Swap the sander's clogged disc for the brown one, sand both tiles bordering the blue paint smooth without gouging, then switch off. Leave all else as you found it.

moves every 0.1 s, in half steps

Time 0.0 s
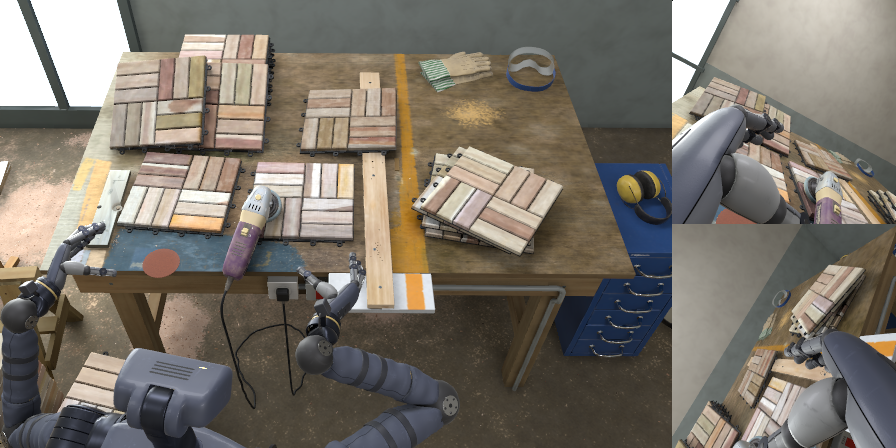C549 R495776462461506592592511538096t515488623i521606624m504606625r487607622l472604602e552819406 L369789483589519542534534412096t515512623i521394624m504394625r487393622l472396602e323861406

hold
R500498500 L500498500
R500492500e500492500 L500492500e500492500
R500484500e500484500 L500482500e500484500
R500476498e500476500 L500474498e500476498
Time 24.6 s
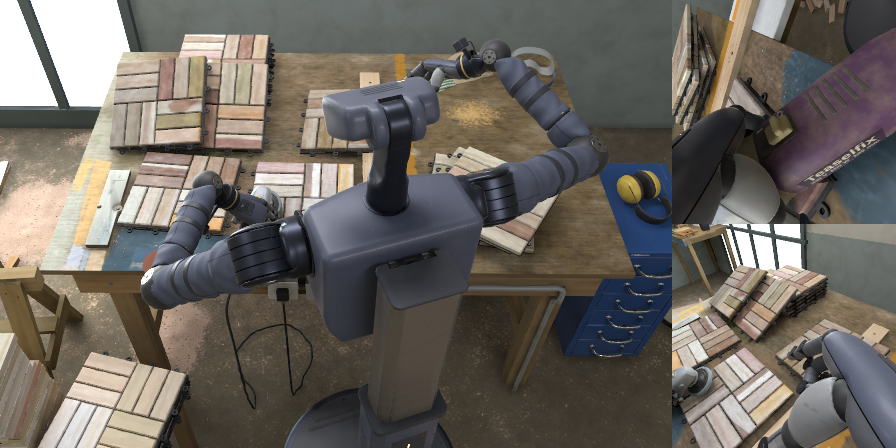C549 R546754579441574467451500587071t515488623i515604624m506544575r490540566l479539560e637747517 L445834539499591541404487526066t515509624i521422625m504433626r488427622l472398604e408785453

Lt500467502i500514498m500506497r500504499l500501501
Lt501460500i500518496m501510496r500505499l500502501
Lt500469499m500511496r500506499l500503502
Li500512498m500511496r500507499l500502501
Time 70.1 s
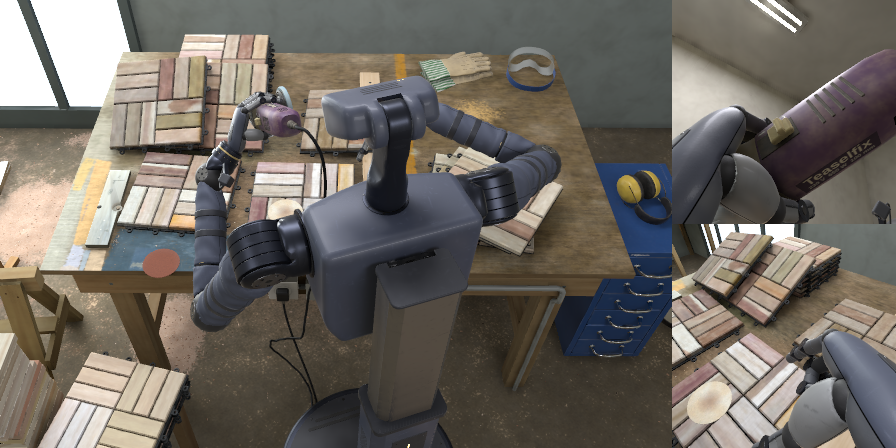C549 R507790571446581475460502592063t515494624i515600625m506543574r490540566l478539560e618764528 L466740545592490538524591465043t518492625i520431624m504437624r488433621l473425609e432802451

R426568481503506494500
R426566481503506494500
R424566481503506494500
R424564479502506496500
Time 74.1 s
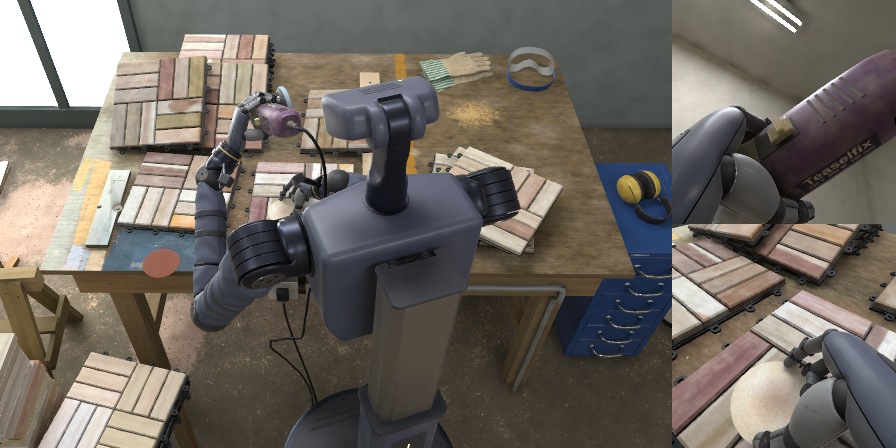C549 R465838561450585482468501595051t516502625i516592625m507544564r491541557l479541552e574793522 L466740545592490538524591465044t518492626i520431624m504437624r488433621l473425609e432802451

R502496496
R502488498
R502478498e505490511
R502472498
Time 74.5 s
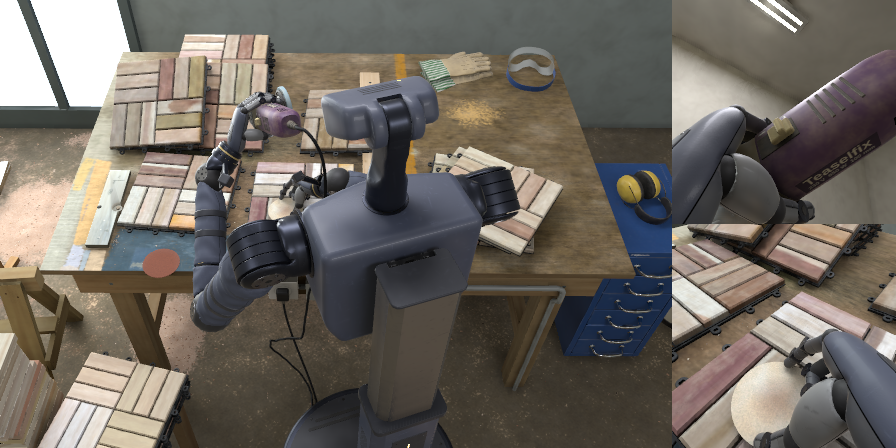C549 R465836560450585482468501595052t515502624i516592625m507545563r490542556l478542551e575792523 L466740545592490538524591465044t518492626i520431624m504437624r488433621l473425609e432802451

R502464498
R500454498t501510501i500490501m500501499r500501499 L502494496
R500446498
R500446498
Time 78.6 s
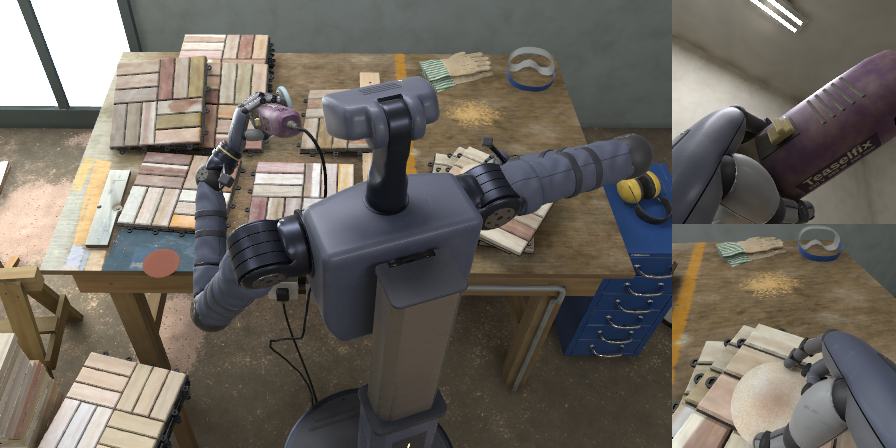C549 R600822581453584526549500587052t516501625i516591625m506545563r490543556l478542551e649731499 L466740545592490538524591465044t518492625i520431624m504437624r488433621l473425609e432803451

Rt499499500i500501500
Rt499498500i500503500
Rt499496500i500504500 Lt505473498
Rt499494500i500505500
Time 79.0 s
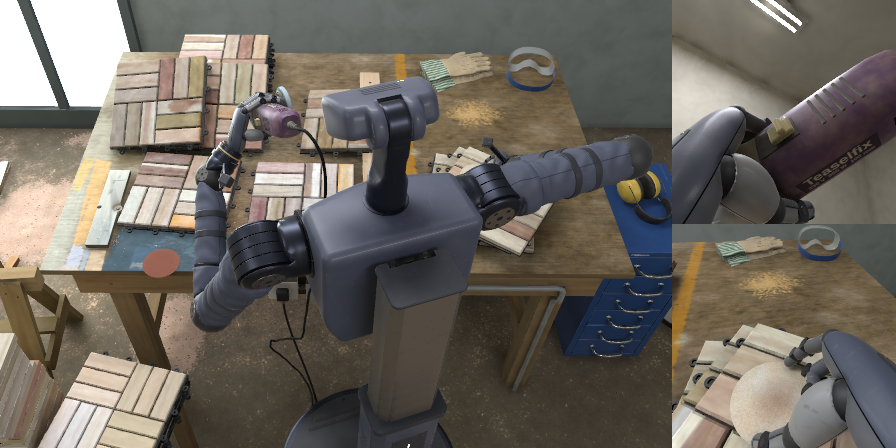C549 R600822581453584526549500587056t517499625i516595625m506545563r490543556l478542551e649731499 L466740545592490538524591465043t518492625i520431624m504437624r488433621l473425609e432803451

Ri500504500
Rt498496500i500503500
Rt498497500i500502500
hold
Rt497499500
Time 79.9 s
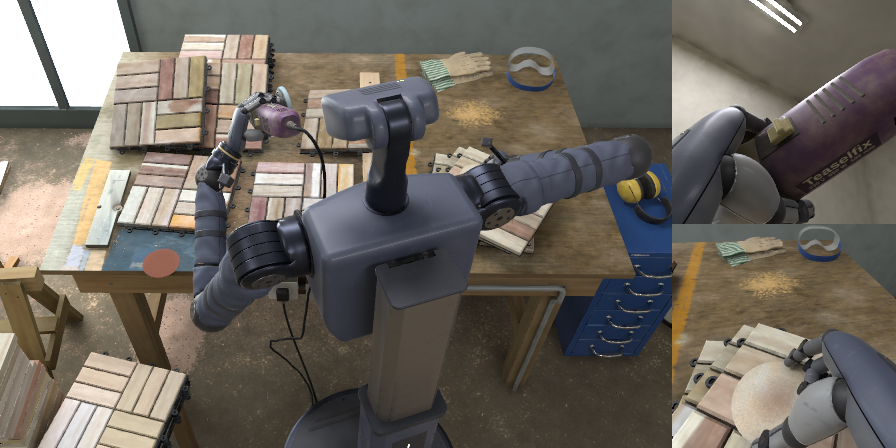C549 R599821581453585526549500587054t516499626i515592626m507544571r490541563l479540557e649731499 L466740545592490538524591465043t518491625i520431624m504437624r488433621l473425609e432803451

R500454498t500505501i500496501m500500497
R502442498t500495499i500508499m500500504r500499503l501499503
R500446496i500509499r500498503l500499504
R500466498r500499503
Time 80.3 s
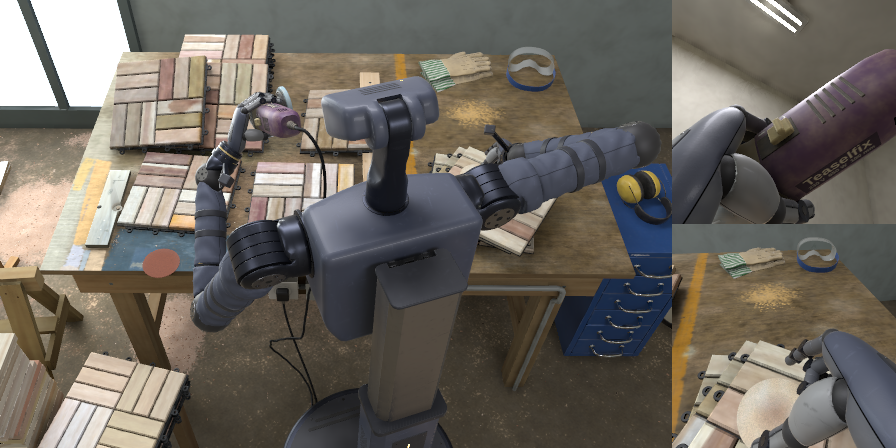C549 R599810581454585526549500587060t515496625i515598626m507543573r490540564l479539559e649721498 L466740545592490538524591465043t518491625i520431624m504437624r488433621l473425609e432803451

Rr500500502
hold
hold
R500498496
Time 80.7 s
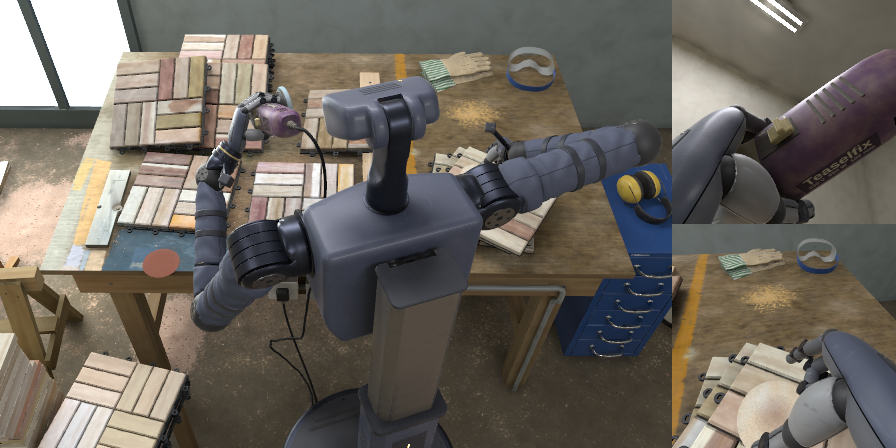C549 R600810581453584526549500587061t515495625i515599626m507544574r490540566l478539559e649720498 L466740545592490538524591465043t518491625i520431624m504437624r488433621l473425609e432803451

hold
hold
B500500503
B500500511
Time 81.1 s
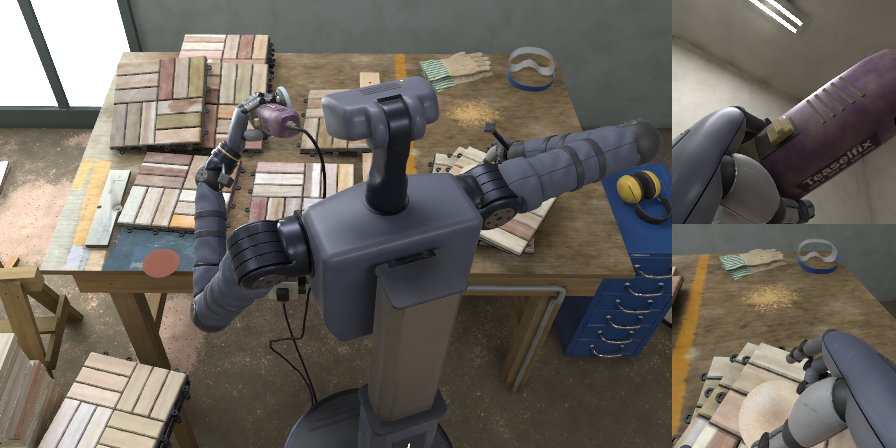C549 R599810581453584526548500587062t515495625i515599626m507544574r490540566l478539559e649720498 L466740545592490538524591466043t518491625i520431624m504437624r488433621l473425609e432803450

B500500522
R498498498 L498494496 B500500534
L496494496 B500500545
R498498498 L496494496 B500500554
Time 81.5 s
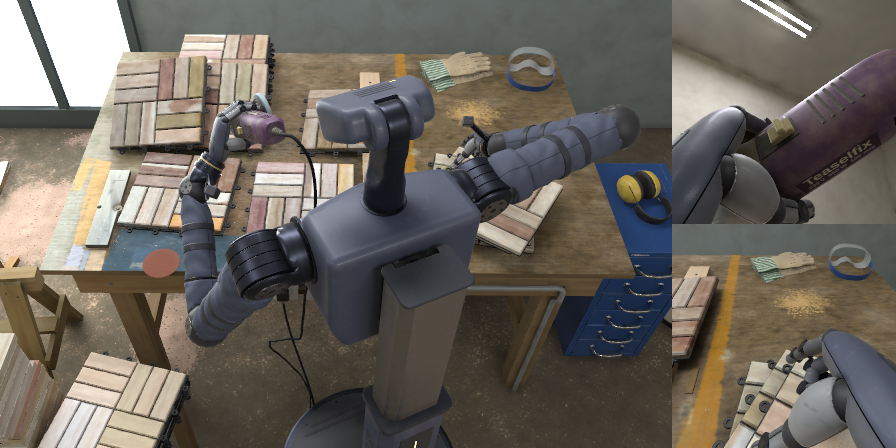C549 R581810589450584520538500592062t515495625i515599626m507544574r490540566l478539559e642720509 L453740537587490548528591468043t518491625i520431624m504437624r488433621l473425609e431803441

R498498498 L498494496496500502500 B500500561
B500500567
R500498498 B500500572
B500500575
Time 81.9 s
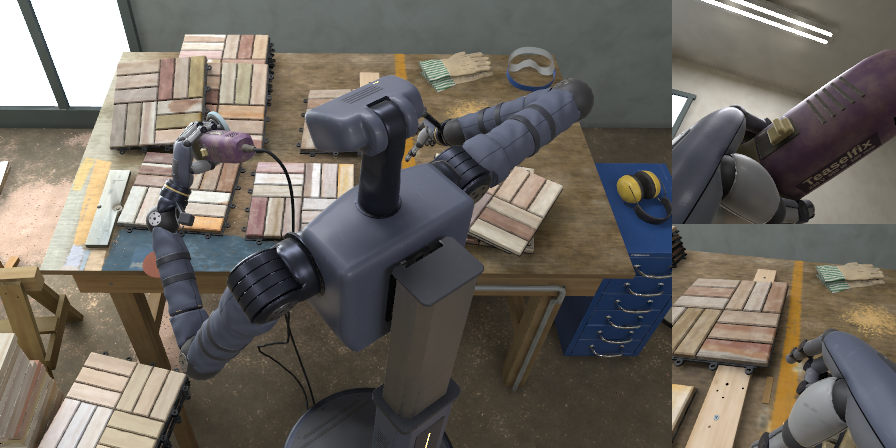C549 R547810597447584510518500598062t515495625i515599626m507544574r490540566l478539559e625720532 L433740520575491566534591474043t518491625i520431624m504437624r488433621l473425609e431802422

L500494496496500500500 B500500577
B500500576
B500500574
B500500570
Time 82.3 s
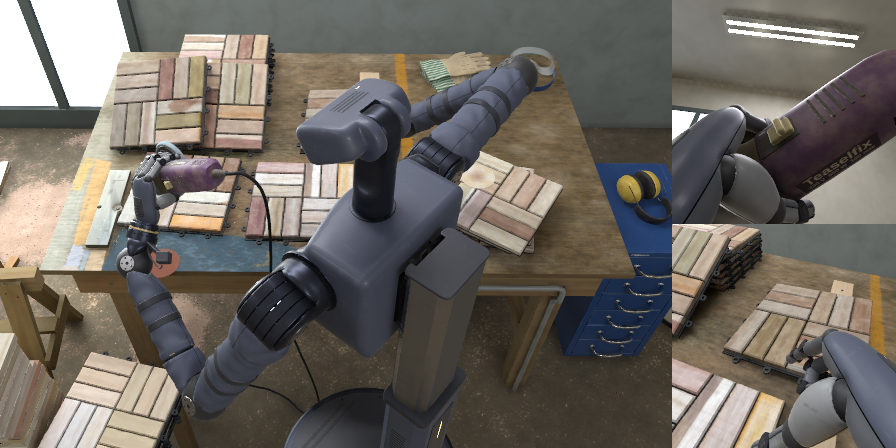C549 R509810598447585497495500600062t515495625i515599626m507544574r490540566l478539559e599721552 L415740496558491581539590483043t518491625i520431624m504437624r488433621l473425609e436802400

L506492499496500500500 B500500564
B500500556
Lt503474499 B500500548
L504494500496500500500 B500500538
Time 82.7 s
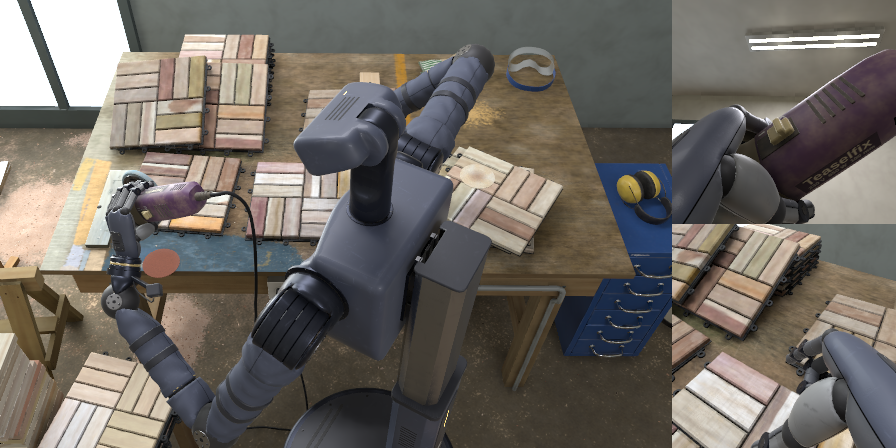C549 R482810593448585488478500598062t515495625i515599626m507544574r490540566l478539559e577721563 L407740477544491590541590489043t518492625i520431624m504437624r488433621l473425609e443802384

B500500527
R506500501 L506492503 B500500516
R508500501
L506492503
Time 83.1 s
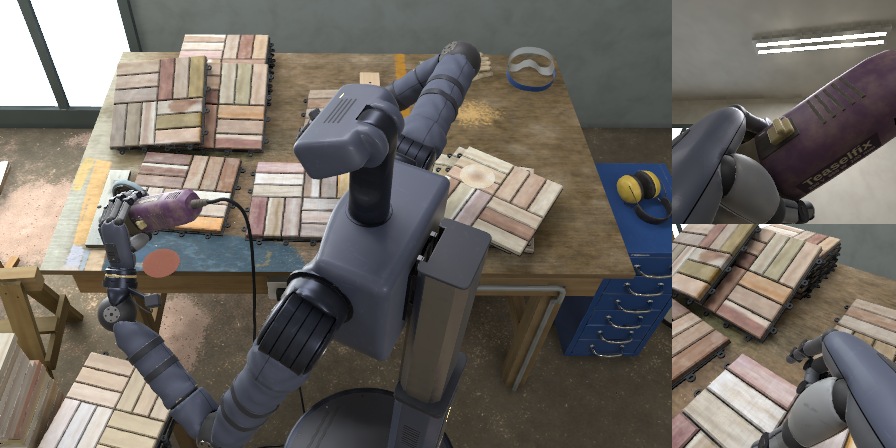C549 R476810591448585486474500597062t515495625i515599626m507544574r490540566l478539559e570720566 L405740472540492591542590490044t518492625i520431624m504437624r488433621l473425609e446802380

hold
hold
Lt505472499r500502500
hold
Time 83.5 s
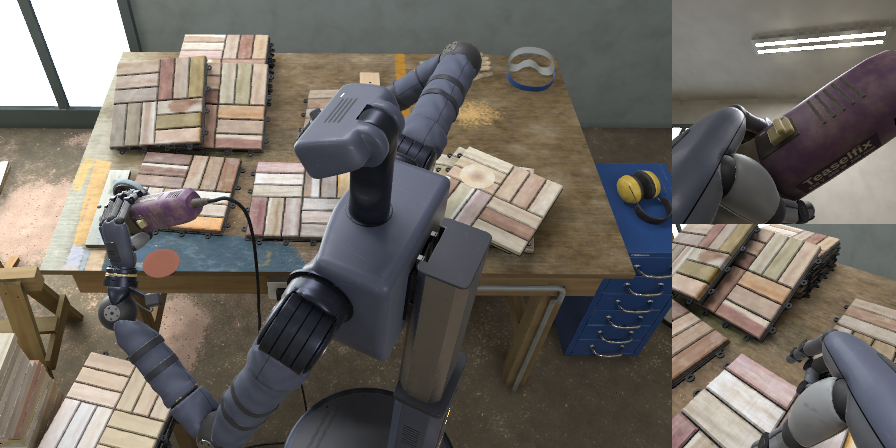C549 R476810591448585486474500597062t515495625i515599626m507544574r490540566l478539559e570720566 L405740473540492591542590490044t518493626i520431624m504437624r488433622l473425609e446802380

hold
hold
hold
hold
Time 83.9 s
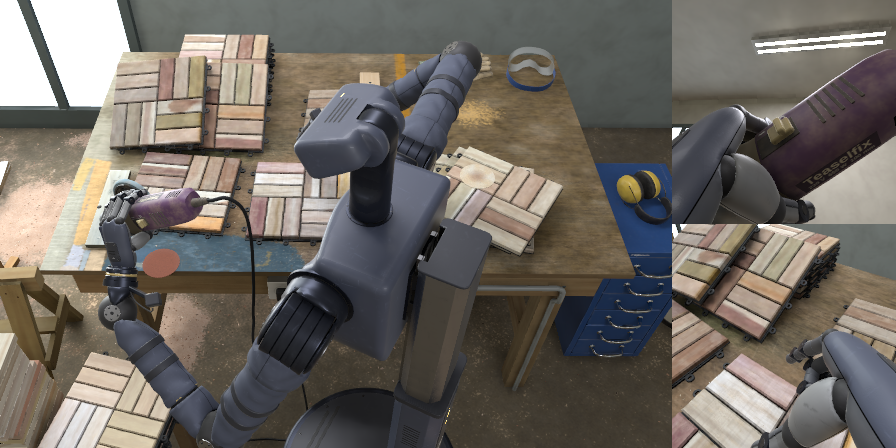C549 R476810591448584486474500597062t515495625i515599626m507544574r490540566l478539559e570720566 L405740473540492591542590490044t518492626i520431624m504437624r488433622l473425609e446802380

hold
hold
hold
hold
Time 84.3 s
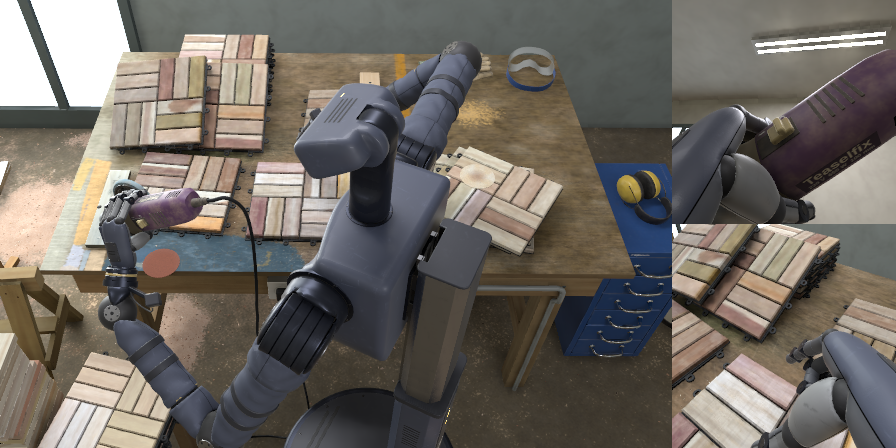C549 R476810591448584486474500597062t515495625i515599626m507544574r490540566l478539559e570720566 L405740473540492591542590490044t518492626i520431624m504437624r488433622l473425609e446802380

R484500484500494500500
R460500467500488500500
R439500453500482500500
R426500443500478500500
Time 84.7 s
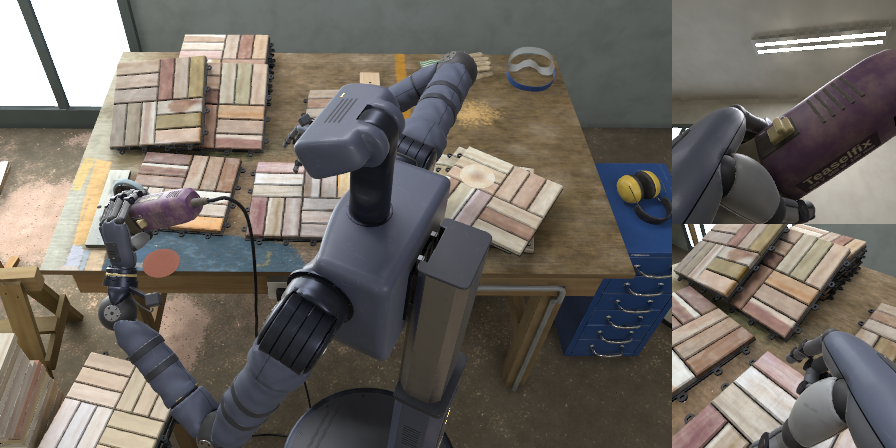C549 R466810583450585481464500593062t515495625i515599626m507544574r490540566l478539559e569728567 L405740473540492591542590490044t518492626i520431624m504437624r488433622l473425609e446802380

R418500440500476500500
R416498440500476500500
R419500438500476500500
R419500436502476500500
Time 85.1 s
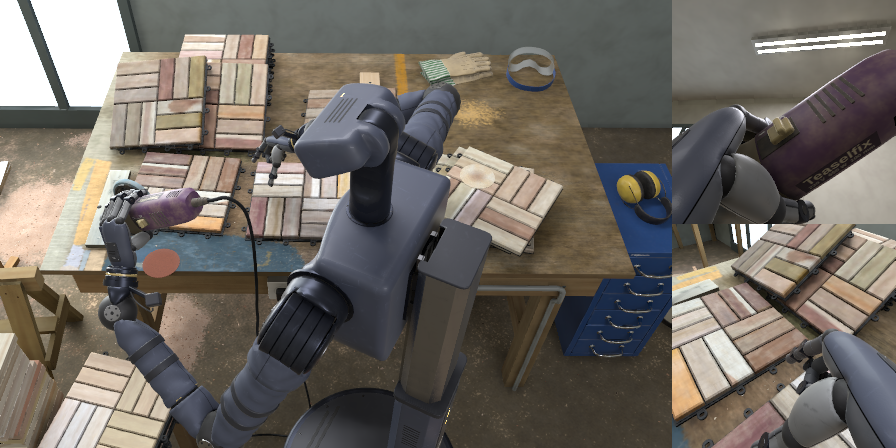C549 R447811569455585472448501585062t515495625i515599626m507544574r490540566l478539559e562750567 L405740473540492591542590490044t518492626i520431624m504437624r488433622l473425609e446802380

R417500436502476500500
R417500438500474500500
R419500438500474500500e422550495
R419498438500476502500
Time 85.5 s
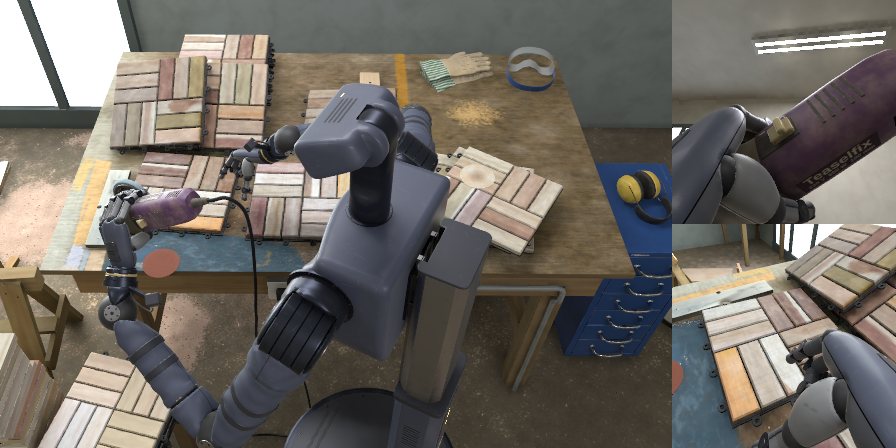C549 R428811555462585464432501574062t515495625i515599626m507544574r490540566l478539559e547765566 L405740473540492591542590490044t518492626i520431624m504437624r488433622l473425609e446802380

R419498438500478502500
R419500438500476500500
R419500438500476500500
R417498438500476500500
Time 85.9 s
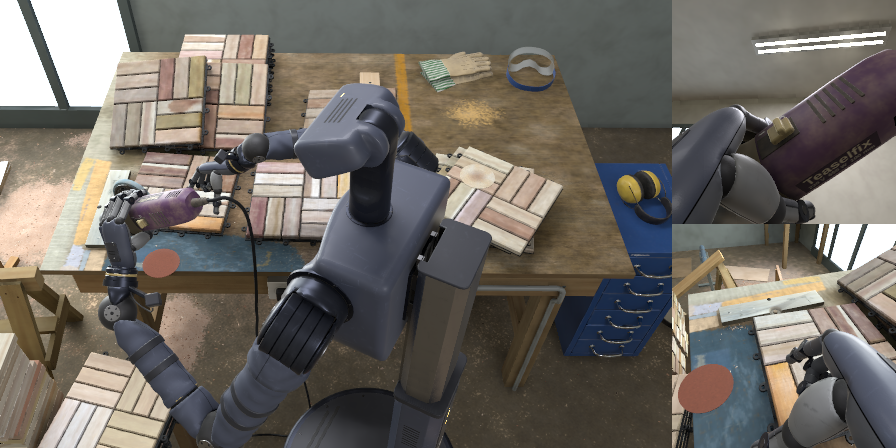C549 R410812541469585457420501560062t515495625i515599626m507544574r490540566l478539559e527773562 L405740473540492591542590490044t518492626i520431624m504437624r488433622l473425609e446802380

R417498436500476500500
R419500436500478500500e408504473
R419504438500478502500
R422512443502478502500
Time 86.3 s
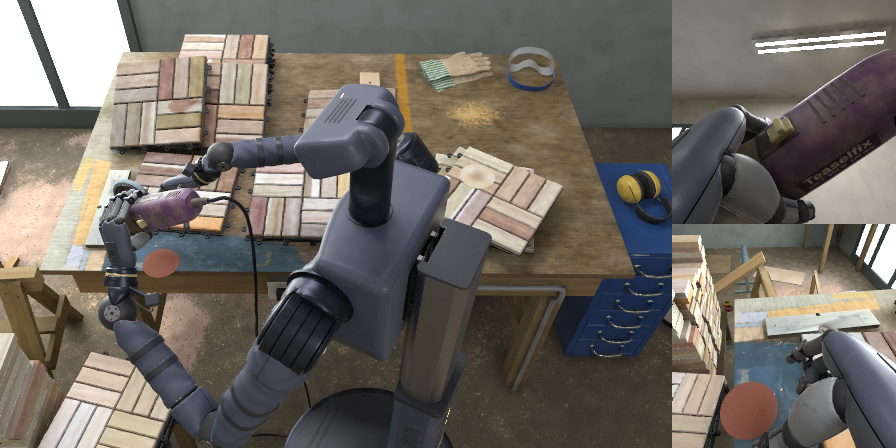C549 R391813527478585452410502544062t515495625i515599626m507544574r490540566l478539559e506774556 L405740473540492591542590490044t518492626i520431624m504437624r488433622l473425609e446802380

R443540455502482500500
R465568472500490500500
R486570486
R500554498500500502500
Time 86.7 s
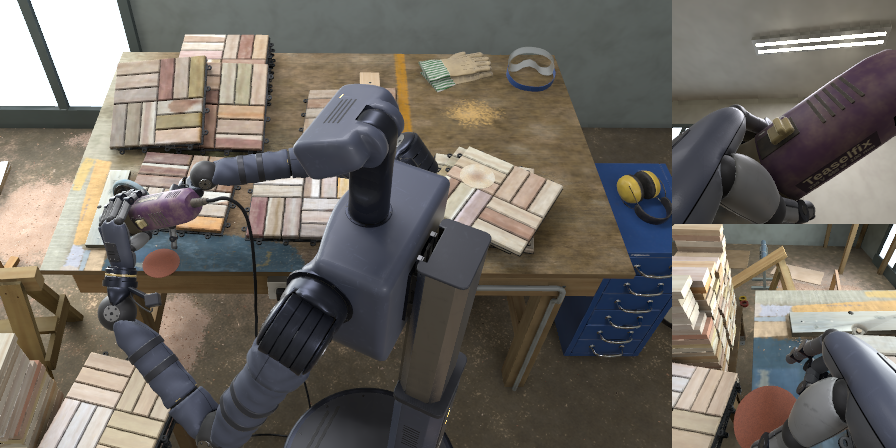C549 R384826521482585450407502538062t515495625i515599626m507544574r490540566l478539559e496778547 L405740473540492591542590490044t518492626i520431624m504437624r488433622l473425609e446802380

R506528503
hold
hold
R502498500
R502502498t500502500i500498500
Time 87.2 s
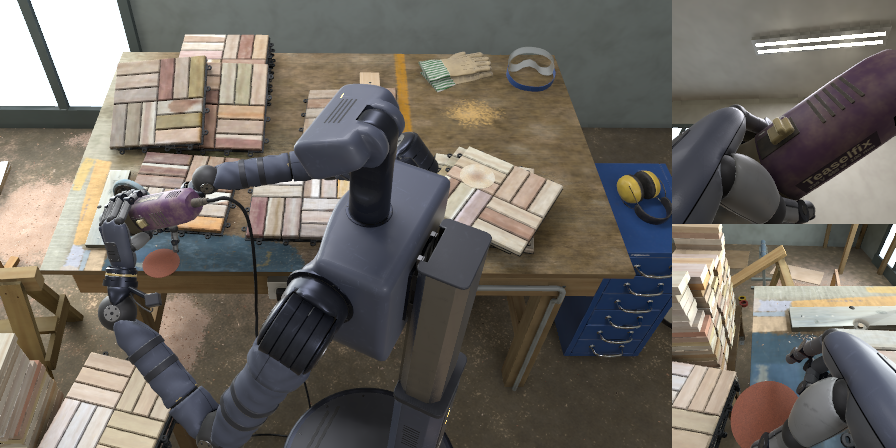C549 R384828521481585451407501538062t515495625i515599626m507544574r490540566l478539559e496779546 L405740473540492591542590490044t518492626i520431624m504437624r488433622l473425609e446802380

R501516494500494500500i500496501
R497534490500488500500i500498500
R495544489500486500500t499501500i500498500
R497548490500488500500t499506501i500494501m500500498r500501498l501501498
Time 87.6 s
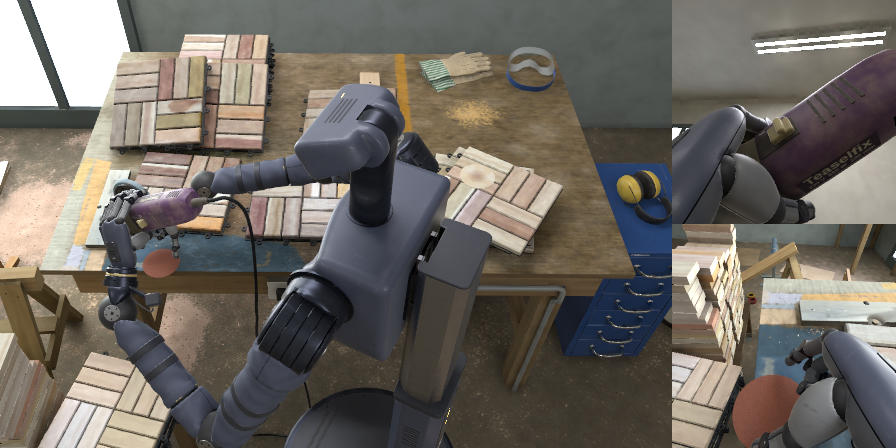C549 R383835520485585449405502531058t515497625i515596626m507544574r490540566l478539559e493780542 L405740473540492591542590490044t518492626i520431624m504437624r488433622l473425609e446802380

R501542494t499500500i500501500m499500500r500501500l501500500
R502532498t500504500i500497500m500500499r500500499l500500499
R502520500t500498499i500502499m500500501r500500501l500500501
R504512500t500503500i500496500m500500499r500500499l500500499
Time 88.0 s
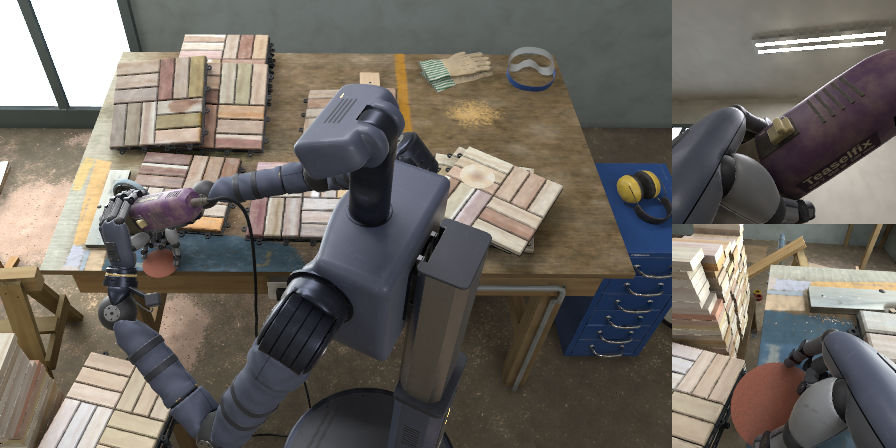C549 R383843519486585449404501528053t515500625i515593626m506544573r490540565l479539559e491782538 L405740473540492591542590490044t518492626i520431624m504437624r488433622l473425609e446802380

R504508498t500496499i499504499m500500501r500500501l500500501
Ri499505499
Rt500496499i499506499
Rt500499500i499504499
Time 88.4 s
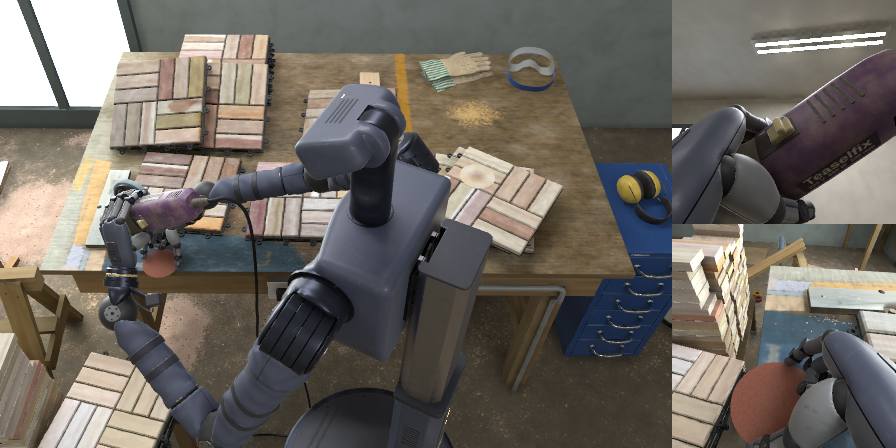C549 R383843519485585449404501529058t515497624i516596626m506544574r490540566l478539559e491783538 L405740473540492591542590490044t518492626i520431624m504437624r488433622l473425609e446802380

hold
Rt499503500i499498500
Rt499506501i499495501r500500499
Rt500510501i500490502m500500497r500500497l501500497
Rt500511501i500489501
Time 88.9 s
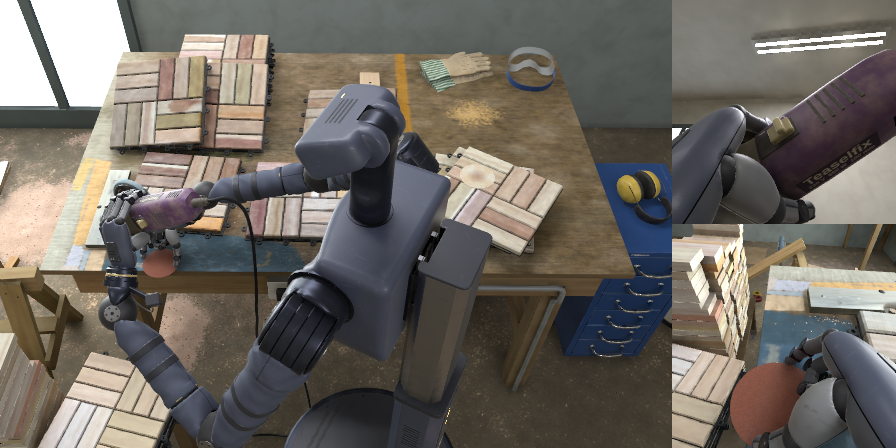C549 R383843519485585449404501529053t516501625i516595626m506544573r490540564l479539558e491782538 L405740473540491591542590490044t518492626i520431624m504437624r488433622l473425609e446802380

Rm500500497r500500497
Rm500500497r500500497l501500497
Rt499507500i499492501m500500497
Rm500500497r500500497
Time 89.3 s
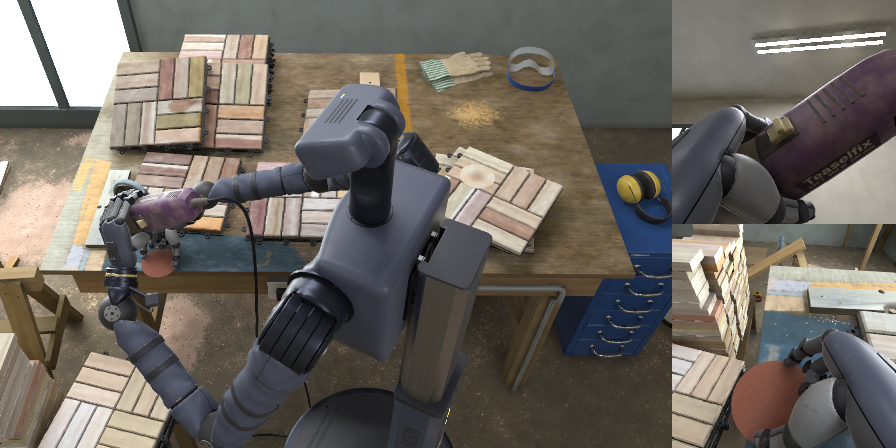C549 R383843519486585449404501529050t516504625i516593626m506544569r490540561l479539555e491782538 L405740473540492591542590490044t518492626i520431624m504437624r488433622l473425609e446802380

Rm500500497r500500497l500500498
Rm500500497l500500498
hold
Rm500500497r500501498l500501498
hold
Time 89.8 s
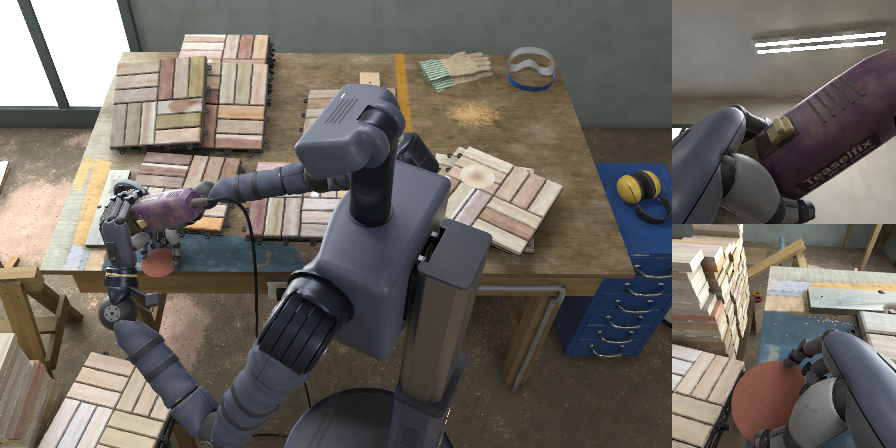C549 R383843519485585449404501529050t516504625i516592626m506544565r491540558l479540552e491782538 L405740473540492591542590490044t518492626i520431624m504437624r488433622l473425609e446802380

R506498499
R506488499m500501499r499501499l500501499
R504480500e502488514
R502472500
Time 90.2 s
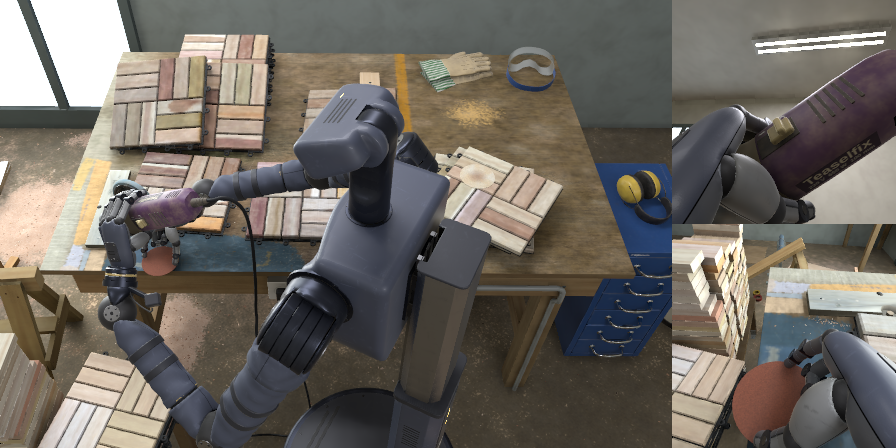C549 R383840519486585449404502529050t516503625i515592626m506545563r490541556l478541551e492781540 L405740473540492591542590490044t518492626i520431624m504437624r488433622l473425609e446802380

R502462498r500502499l500501500
R502452498
R502446500
R502448500
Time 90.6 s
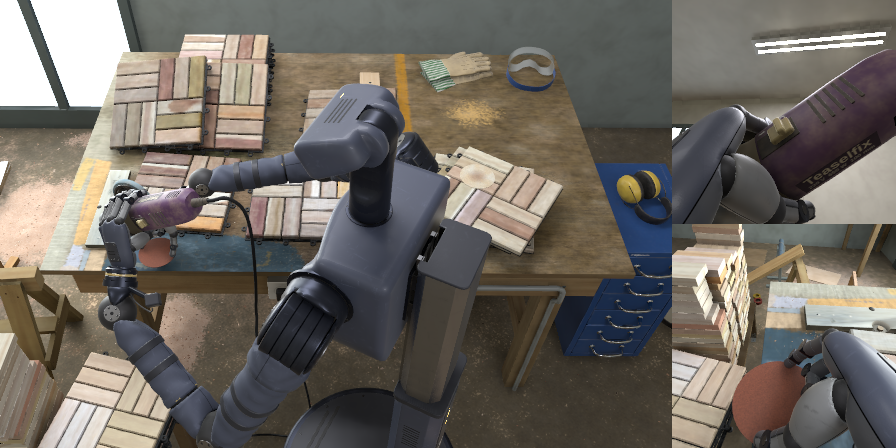C549 R383830519486585449404502529050t516503625i515592626m506545563r490543556l478542551e493779544 L405740473540492591542590490044t518492626i520431624m504437624r488433622l473425609e446802380

R502466500
Lt503472498i499510497r501502499
R502498498500498500500
R502498498
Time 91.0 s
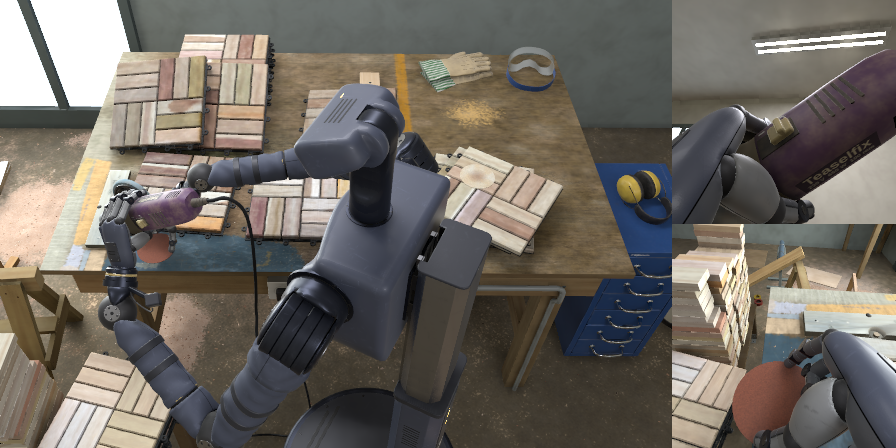C549 R383828519487585449404502528050t516503625i515592626m506545563r490543556l478542551e493777545 L405740473540492591542590490043t518492625i519431624m504437624r488433622l473425609e446802380

Lt504473499i500510498r500504499
R506496503
R514488520
R524480539
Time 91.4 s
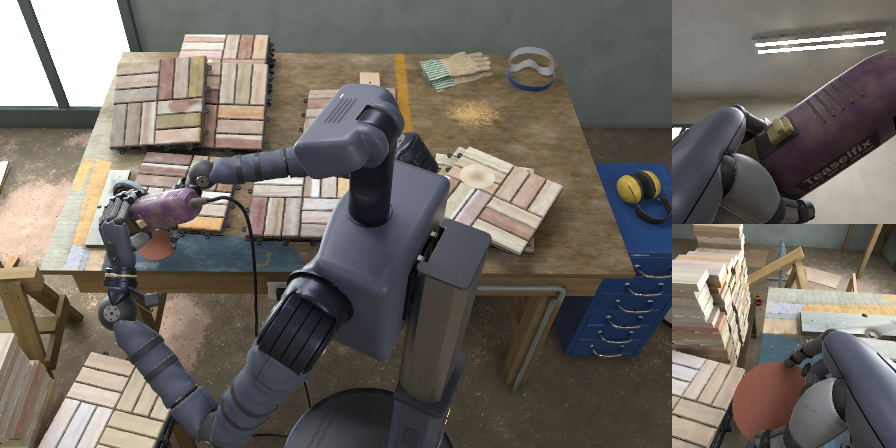C549 R385826522487585449404502528050t516503625i515592626m506545563r490543556l478542551e494777546 L405740473540491591542590490044t518492626i518430624m504437624r488433622l472425609e446802380

R535470562
R543464578
R546460586e545474544
R547456582e543470541
